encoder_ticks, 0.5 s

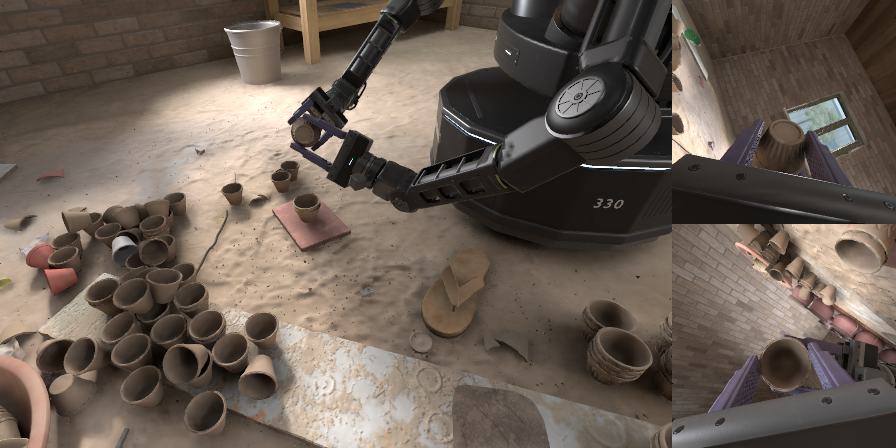R joints 21 103 33 56 49 51 -16, 597 160 225, 20 98 0, -65 13 -75, 66. L joints 77 105 41 87 71 59 43, 593 193 239, 89 -32 33, -43 -34 84, 56. Torso joints 22. Camera 395 876 554, 15 -76 -63, -99 -16 -5
2292,3216,2418,2684,2603,2632,1862,66,2921,3245,2517,3033,2861,2722,2536,56,22

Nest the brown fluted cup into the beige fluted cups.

2293,3215,2418,2684,2603,2633,1862,63,2922,3245,2517,3036,2862,2721,2533,70,22
